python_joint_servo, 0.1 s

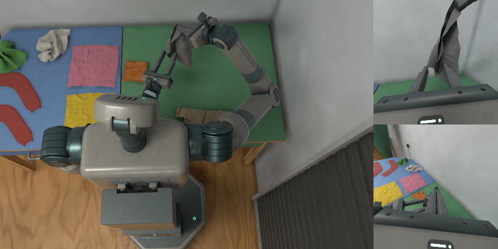R joints 42 36 -18 132 62 -88 13, 596 -148 1252, 58 58 -57, 71 -70 0, 2. L joints -4 -7 -32 112 -21 -23 26, 593 -93 1063, 92 -40 1, -38 -89 25, 50. Torso joints 871. Base. Camera -215 -135 2357, 34 -2 -94, -3 -100 1
right.servo_j([0.730, 0.627, -0.313, 2.312, 1.089, -1.534, 0.230])
right.gripper.move(0.002)
left.servo_j([-0.065, -0.130, -0.553, 1.961, -0.368, -0.398, 0.449])
left.gripper.move(0.050)
torso.move(0.871)
base.move(0.000, 0.000, 0.000)

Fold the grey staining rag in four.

right.servo_j([0.730, 0.627, -0.313, 2.313, 1.088, -1.535, 0.232])
right.gripper.move(0.000)
left.servo_j([-0.065, -0.130, -0.553, 1.959, -0.368, -0.397, 0.449])
left.gripper.move(0.043)
